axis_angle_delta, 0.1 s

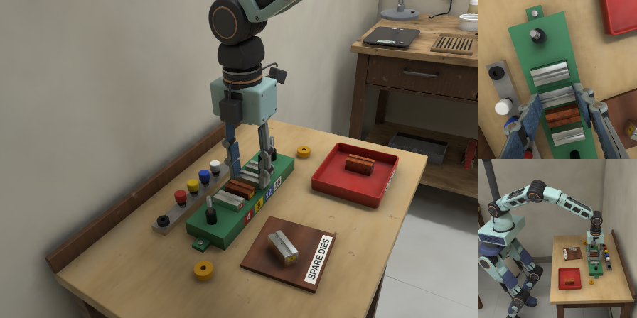R 651 6 53, 0 0 -100, -95 -32 0, 51. Base. Camera 200 350 465, 67 -48 -56, -62 -78 -7

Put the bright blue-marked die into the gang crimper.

position: 0.0 0.0 -0.1; gripper: 6.6
base: 0.0 0.0 0.0
